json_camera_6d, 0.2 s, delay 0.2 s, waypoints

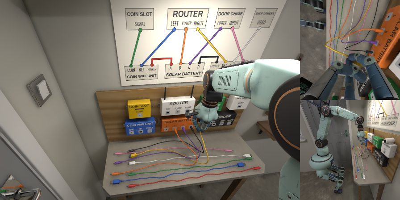R 233 136 626, 0 81 59, 18 -58 79, 10, tips 0 27 100, 5 1 144, -6 1 144. Base. Head -8 34. Camera 1428, 0 -83 -56
{"arm": {"position": [0.233, 0.136, 0.626], "rotation": [-0.983, -0.111, 0.146, 0.183, -0.580, 0.794], "gripper": 0.010, "thumb": [0.000, 0.027, 0.100], "index": [0.005, 0.001, 0.144], "middle": [-0.006, 0.001, 0.144]}, "base": [0.000, 0.000, 0.000], "head": [-0.132, 0.595]}

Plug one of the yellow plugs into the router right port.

{"arm": {"position": [0.263, 0.169, 0.648], "rotation": [-0.890, -0.260, 0.374, 0.456, -0.527, 0.717], "gripper": 0.020, "thumb": [0.000, 0.027, 0.100], "index": [-0.014, 0.000, 0.132], "middle": [0.013, 0.000, 0.132]}, "base": [-0.001, 0.000, 0.000], "head": [-0.131, 0.597]}
